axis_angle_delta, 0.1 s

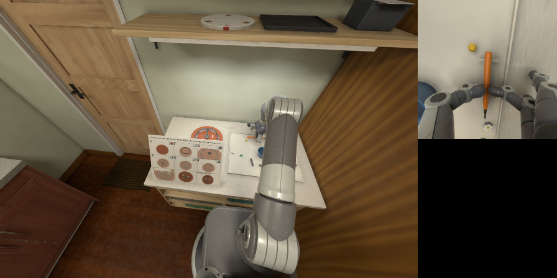R 734 -134 882, 5 0 -100, 100 -3 5, 5, tips 0 -16 158, 30 95 176, 0 12 160, -30 95 177. Base. Camera 15 164 1703, 63 6 -77, 10 -100 0

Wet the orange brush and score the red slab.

position: 0.0 0.0 -0.3; rotation: 0.11 0.99 -0.01 0.1; gripper: 1.1; thumb: 0.0 -0.4 0.0; index: 0.0 0.0 0.0; middle: 0.0 0.4 0.0; ring: 0.0 0.0 -0.1
base: 0.0 0.0 0.0
